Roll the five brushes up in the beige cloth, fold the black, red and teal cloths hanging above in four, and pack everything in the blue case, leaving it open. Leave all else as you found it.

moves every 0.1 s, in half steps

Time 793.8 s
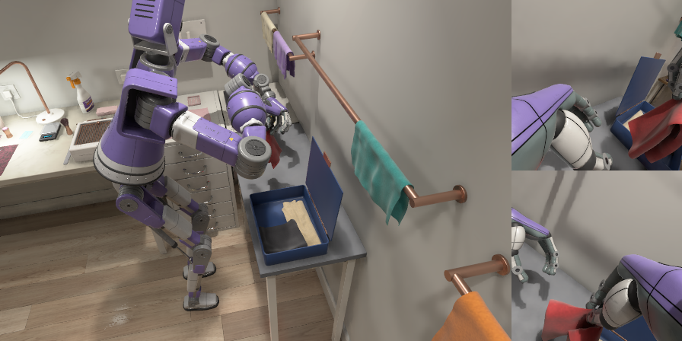C541 R502694526500600500597500525000t514538625i522551626m503552626r488547622e488663446 L508717557477560424404500529041t515480624i521424625m504423625r488425622e438660636

L482502466496484501500t500499500i500501500m500501500
L480506461496484501500t500502500i500501500m500502500
L482504462497484501500
L483506464497486501500
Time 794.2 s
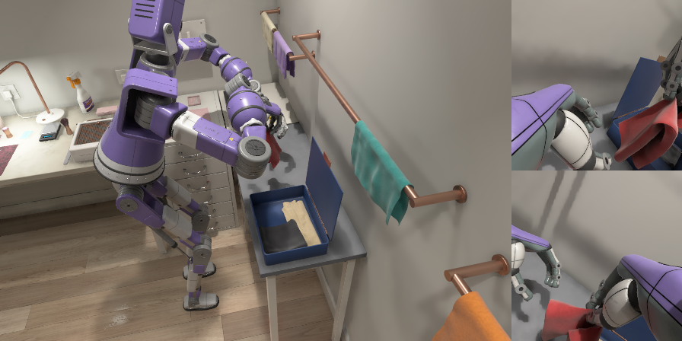C541 R502694526500600500597500525000t514538625i522551626m503552626r488547622e488663446 L504717549485558420402500518039t515480624i521426625m504425625r488425622e437659637

L488506468498488499500
L491510471498492499500
L494510476
L495512477
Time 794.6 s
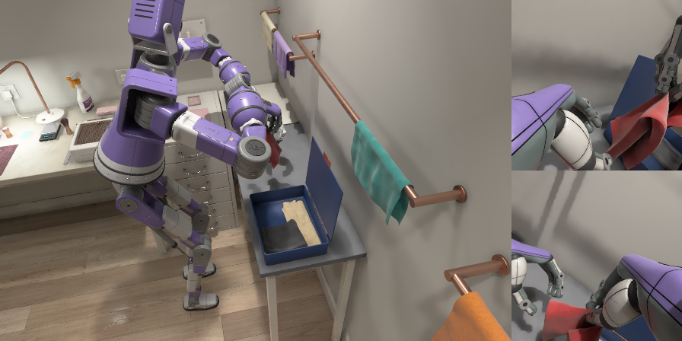C541 R502694526500600500597500525000t514538625i522551626m503552626r488547622e488663446 L503719543489558419401500513039t515480624i521426625m504426625r488425622e440659636

L497510478
L497512480
L497512480
L497512480
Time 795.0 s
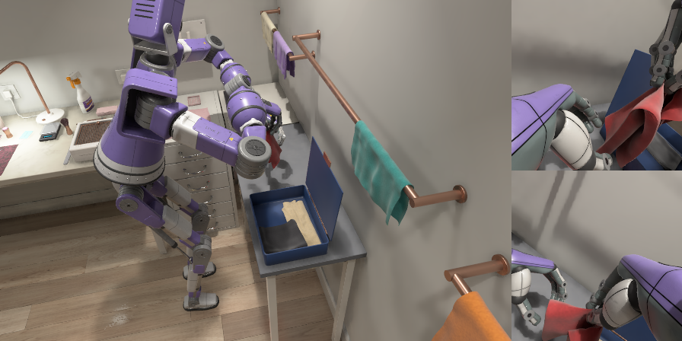C541 R502694526500600500597500525000t514538625i522551626m503552626r488547622e488663446 L502722539489558419401500513039t515480624i521426625m504426625r488425622e443660634

L497512480
L498510482
L498510487
L500506489
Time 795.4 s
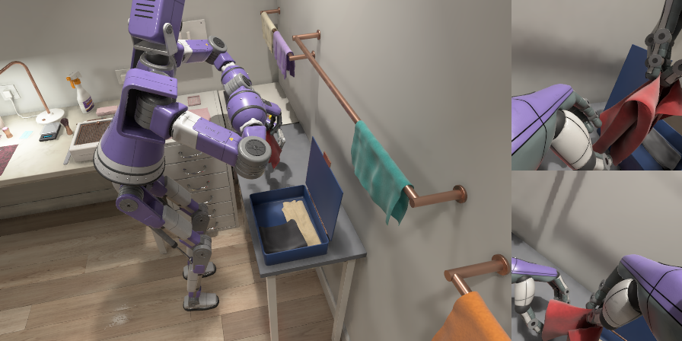C541 R502694526500600500597500525000t514538625i522551626m503552626r488547622e488663446 L501724536489557419401500513039t515480624i521426625m504426625r488425622e446661631

L498506493
hold
hold
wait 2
Lt500496500i500504500m500504500r500504500
